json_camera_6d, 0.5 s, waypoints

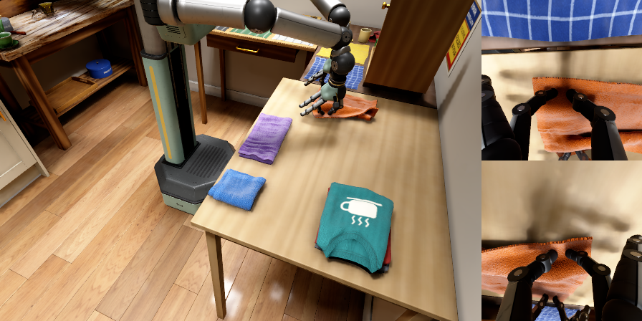R 346 -196 1190, 0 58 81, -100 -2 1, 11, tips 0 -16 145, 23 100 131, 0 13 146, -23 101 131. L 394 -314 1311, -1 72 69, 87 35 -35, 12, tips 0 16 145, 23 -103 129, 0 -14 146, -23 -103 129. Base. Camera 1508, 1 -72 -70
{"right": {"position": [0.346, -0.196, 1.190], "rotation": [-0.021, 0.814, -0.580, -1.000, -0.018, 0.011], "gripper": 0.011, "thumb": [0.000, -0.016, 0.145], "index": [0.023, 0.100, 0.131], "middle": [0.000, 0.013, 0.146], "ring": [-0.023, 0.101, 0.131]}, "left": {"position": [0.394, -0.314, 1.311], "rotation": [0.494, -0.601, 0.628, 0.869, 0.348, -0.351], "gripper": 0.012, "thumb": [0.000, 0.016, 0.145], "index": [0.023, -0.103, 0.129], "middle": [0.000, -0.014, 0.146], "ring": [-0.023, -0.103, 0.129]}, "base": [0.000, 0.000, 0.000]}

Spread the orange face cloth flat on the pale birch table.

{"right": {"position": [0.299, -0.202, 1.198], "rotation": [-0.143, 0.807, -0.573, -0.990, -0.106, 0.098], "gripper": 0.013, "thumb": [0.000, -0.015, 0.145], "index": [0.023, 0.103, 0.128], "middle": [0.000, 0.014, 0.146], "ring": [-0.023, 0.103, 0.130]}, "left": {"position": [0.359, -0.325, 1.324], "rotation": [0.512, -0.593, 0.621, 0.859, 0.366, -0.358], "gripper": 0.012, "thumb": [0.000, 0.016, 0.145], "index": [0.023, -0.103, 0.129], "middle": [0.000, -0.015, 0.147], "ring": [-0.023, -0.103, 0.129]}, "base": [0.000, -0.001, 0.000]}
